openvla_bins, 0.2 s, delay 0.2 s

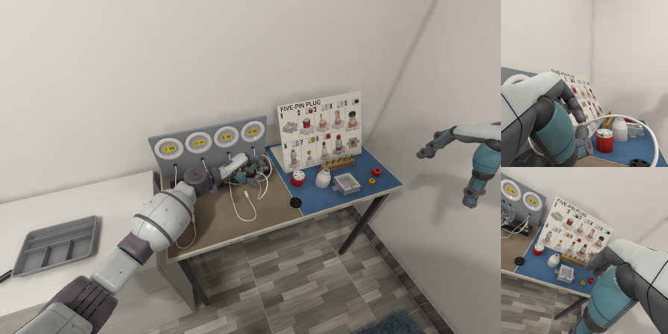R 442 15 494, 0 69 72, -9 -72 69, 119, tips 21 -14 152, 30 130 154, 6 130 155. L 46 26 858, 84 34 43, -37 93 -2, 0, tips 24 -45 133, 27 -70 135, 9 -55 79. Base. Head -5 46. Camera 748, 0 -69 -72

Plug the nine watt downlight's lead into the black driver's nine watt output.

128 128 128 128 128 128 255 128 128 128 128 128 128 128 128 128 119 125 131 106 120 89 0 128 128 128 128 128 128 128 128 128 128 128 128 128 128
